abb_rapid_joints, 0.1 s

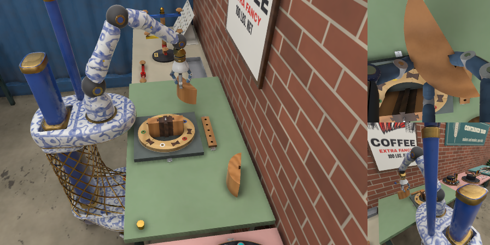R joints -25 25 -9 103 5 51 53, 492 146 195, 2 1 -100, 78 -63 1, 48, tips 0 -30 145, 35 19 147, -23 13 145. Torso joints 583. Base. Camera 355 -1145 1068, 8 74 -67, 99 -13 -2
MoveAbsJ [-25.4,24.5,-8.7,103.3,4.8,51.3,53.5], vmax, fine, tool0;
g_MoveTo 48.0;
Set_thumb [0.0,-29.7,145.1];
Set_index [35.4,18.6,146.9];
Set_middle [-22.7,13.2,144.6];
Set_torso [582.9];
Set_base [0.0,0.0,0.0];

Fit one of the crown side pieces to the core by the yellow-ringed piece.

MoveAbsJ [-27.4,19.3,-13.5,108.1,5.3,52.5,68.8], vmax, fine, tool0;
g_MoveTo 32.8;
Set_thumb [1.0,-18.8,141.1];
Set_index [10.1,1.9,136.7];
Set_middle [-8.8,15.1,140.6];
